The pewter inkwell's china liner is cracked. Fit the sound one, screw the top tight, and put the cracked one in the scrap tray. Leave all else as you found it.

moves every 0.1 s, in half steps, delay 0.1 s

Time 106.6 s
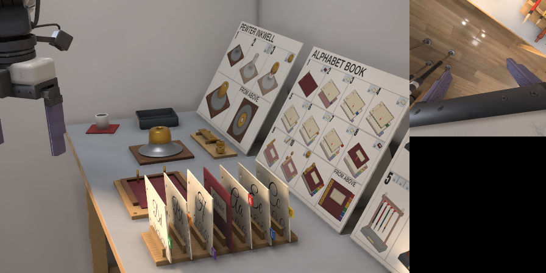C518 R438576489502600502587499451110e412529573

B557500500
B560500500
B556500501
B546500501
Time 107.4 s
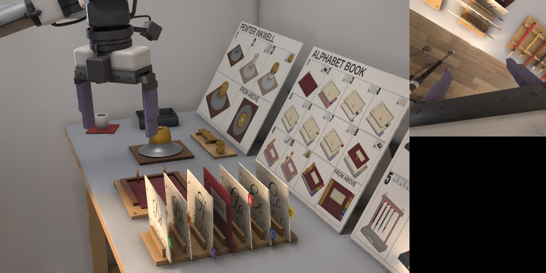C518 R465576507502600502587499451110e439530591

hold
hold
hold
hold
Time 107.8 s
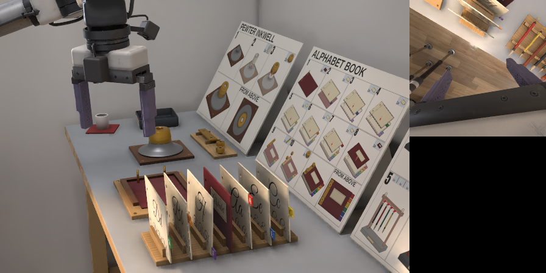C518 R465576507502600502587499451110e438530591

hold
R501502520500506500462
R502504545500514500500
R502506570500522500500
R502508584500528500500
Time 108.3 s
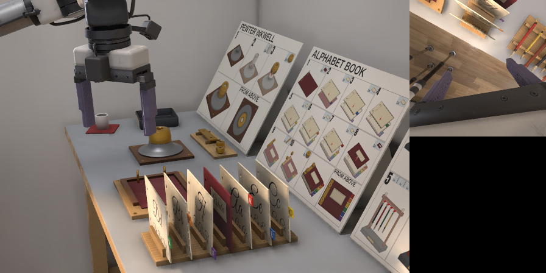C518 R465576512502600502584499446110e437530598

R504510598501532502500
R505510609501536502500
R504508613501536502500
R504510613500536500500e461526592
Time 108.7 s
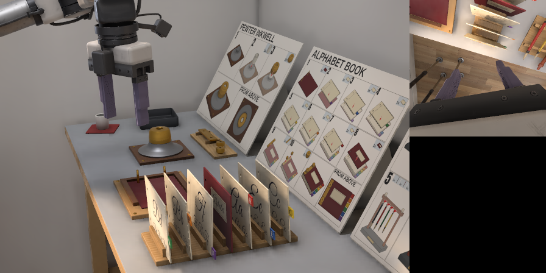C518 R466578536502600501567499426072e432533617

R504510613502536499500e456526589
R504510615502538501500e444500584
R504508613501538502500e439492579
R504508613501536502500
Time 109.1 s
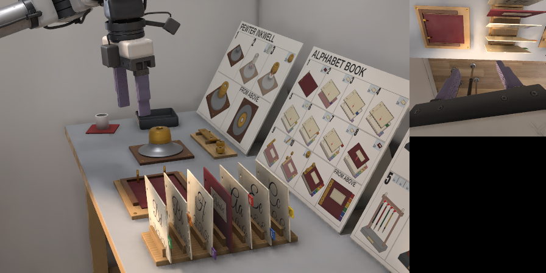C518 R467580556502600501548500412072e421535635

R504510613501536502500
R504512613502536499500
R504510613500538500500
R504510613501538502500e433498551
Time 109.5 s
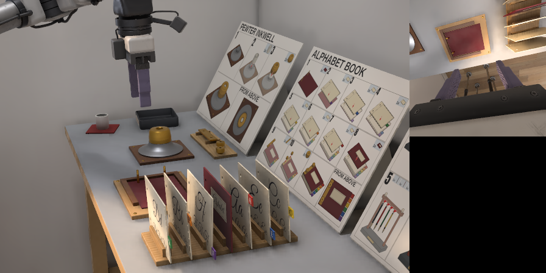C518 R468582581502600500521499402072e409540649

R504510615502536501500e434492545
R504508613502536499500e440502539
R504508613502538499500
R504510613501538502500
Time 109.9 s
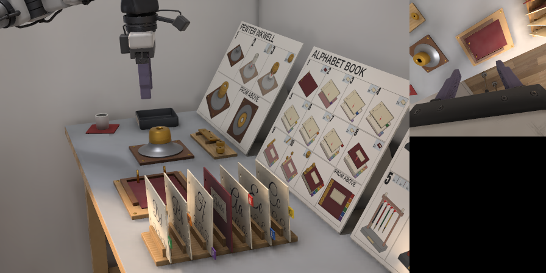C518 R468584602501600499498500400072e396541657

R503512611501538502500
R504512607502538501500
R503514596502538499500
R503516586502538499500
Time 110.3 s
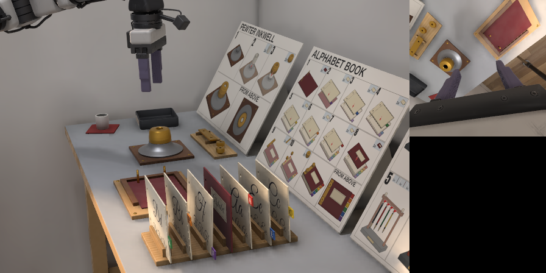C518 R469587626501600500468500405072e388544662

R502518576500538500500
R502520568501538502500
R503532572502534501500
R504546576502528499500
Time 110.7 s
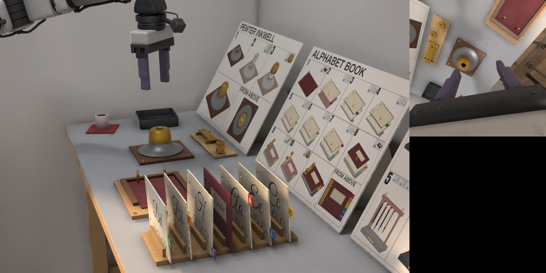C518 R470590639500600499447499415072e384548664

R502562570502522499500
R500568554500518500500
R502566531500514500500
R502554516502512499500
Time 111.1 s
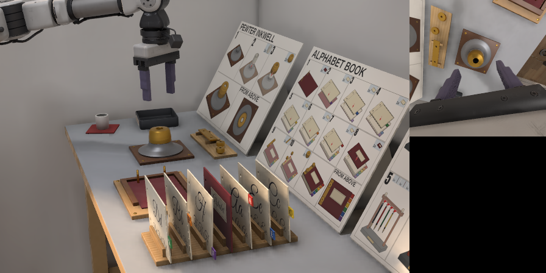C518 R470603652500600499435500424072e381554665

R502532506
R499512502
R500500500500500500500
hold
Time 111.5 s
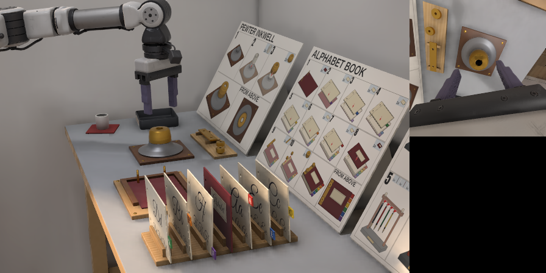C518 R470609653500600500432500427072e381556665

R500502500
R497516503
R493534506e494526502
R493552506
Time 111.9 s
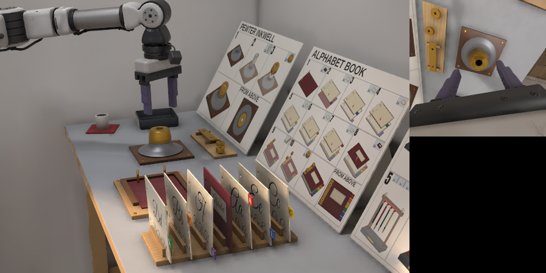C518 R470610654500600500432500427072e381558665

R493560506
R493560506
R495556504
R499546502
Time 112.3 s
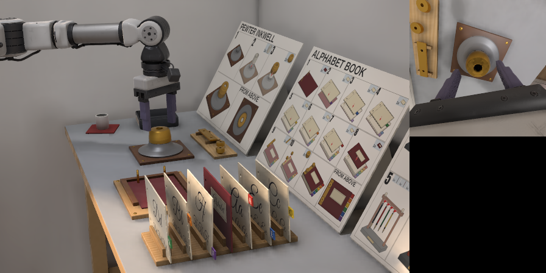C518 R468622655500600500432500427072e379564665

R500534500
R500518500
hold
hold
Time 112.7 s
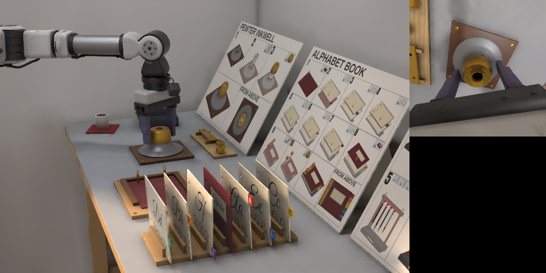C518 R468628655500600500432500427072e379567665

hold
R500500500500500500472
hold
hold
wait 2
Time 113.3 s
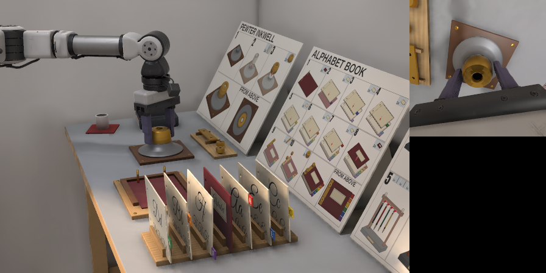C518 R468628655500600500432500427055e379567665

hold
R500500500500478500500
R500498500500438500500
R500498500499404498500
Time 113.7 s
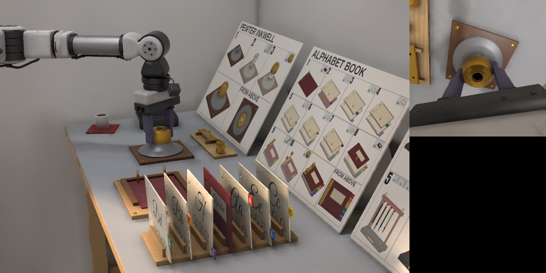C518 R468628655500600500439500421055e379567665

R501498502499392498500
R501498502499390498500e498518499
R501498502499390498500
R501498502499392498500
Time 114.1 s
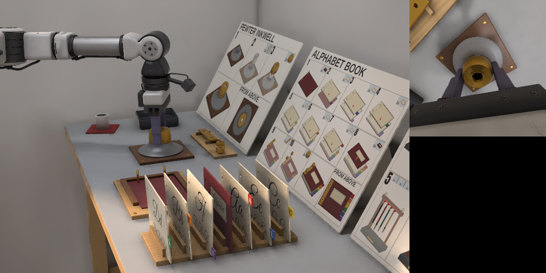C518 R468628655500600500509500400055e379570665

R501498504499392498500
R501498504499392498500
R501498504499392498500
R501498504499392498500
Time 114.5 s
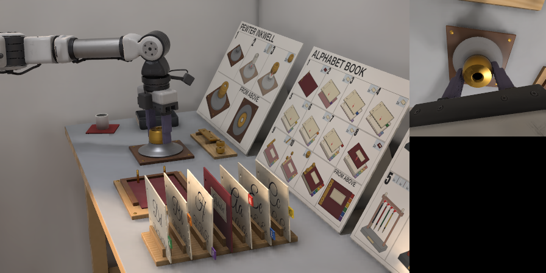C518 R468628654500600500575500434055e379571664

R499500504499390498500
R500500506499390498500e497520497
R500500506499392498500
R499500504499392498500
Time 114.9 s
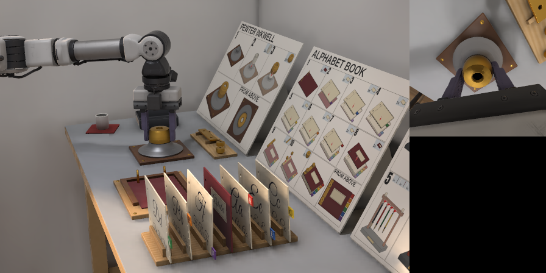C518 R469628654499600500599501513055e380575664

R497500505501392498500
R497500505502390499500
R497500505500390500500
R495500505500414500500
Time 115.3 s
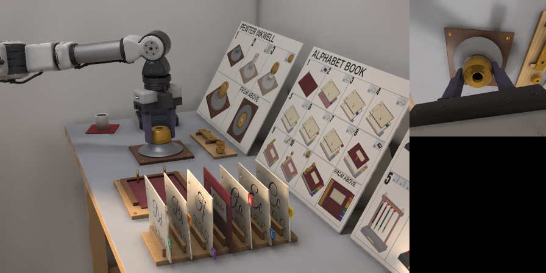C518 R469628654500600500570501572054e380577663

R495500505502456499500
R495500505502486499500
hold
hold
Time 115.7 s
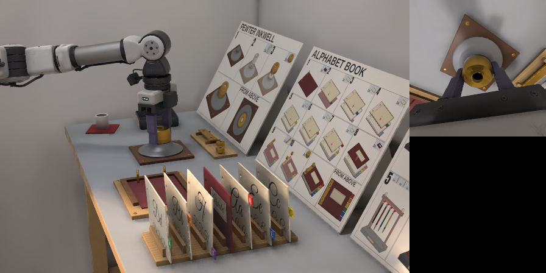C518 R469628654500600500545501589054e380578663

R500500500500500500500
hold
hold
hold
R500500500500500500500
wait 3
R500500500500500500512
hold
hold
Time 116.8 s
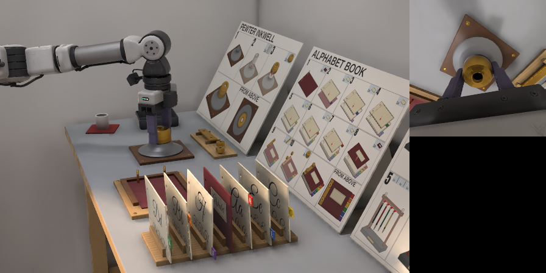C518 R469628654500600500545501589054e380578663

hold
hold
hold
R500500500500512500500
R498500501502552499500
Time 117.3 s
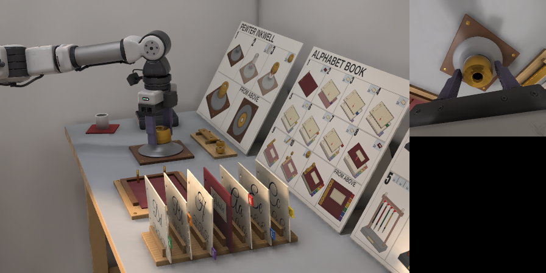C518 R469628654500600500547501588066e380578663

R495500504502592499500
R497500503500612500500
R499500502500616500500
R500500500500616500500
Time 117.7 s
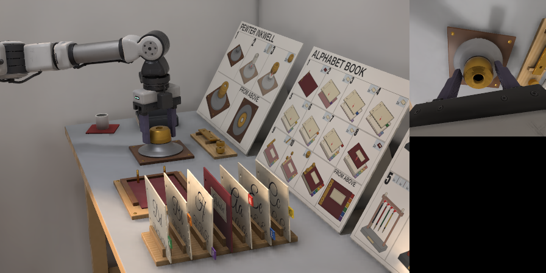C518 R468628655500600500589500545066e379574664

R500500500501616502500
R500498500501616502500e501488502
R500500500500616500500
R500500500500616500500
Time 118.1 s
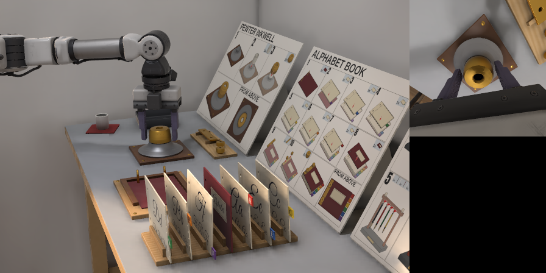C518 R468628655500600500594500466066e379572665

R500500500500616500500
R502500499500616500500
R500500500500616500500
R500500500500618500500
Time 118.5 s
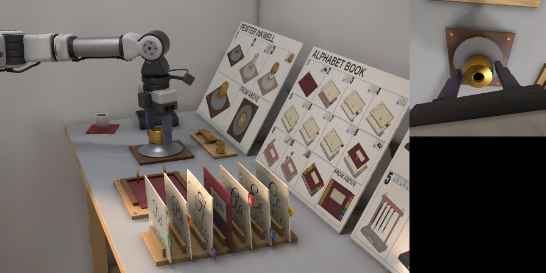C518 R468628655500600500540500408066e379568665

R500498500500618500500e498496501
R500500500500616500500
R500500500501616502500
R500500500502616501500
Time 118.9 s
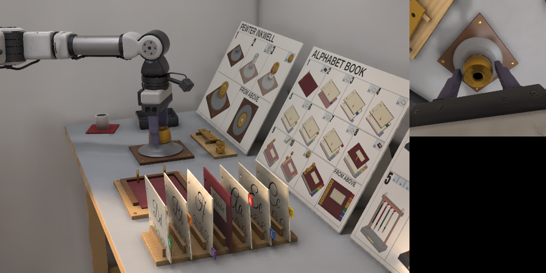C518 R468628655500600500450500413066e379567665

R500500500500616500500
R500500500500616500500
R500500500500616500500
R500500500500616500500e498500501
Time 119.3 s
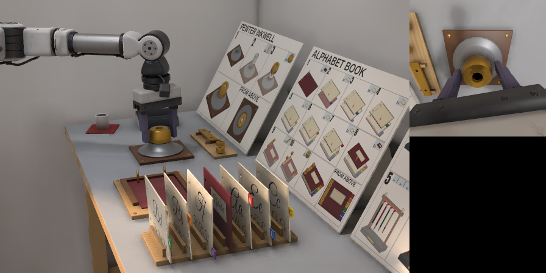C518 R468628655500600500406500467066e379564665

R500500500501616502500
R500500500501616502500
R500500500500616500500
R500500500500616500500
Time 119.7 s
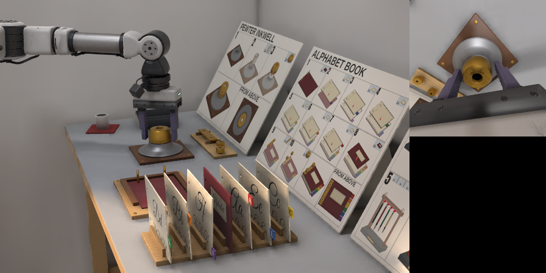C518 R468628655500600500411500546066e379563666

R500500500500616500500
R500500500502618499500
R500500500502606499500e498500501
R500500500501566502500
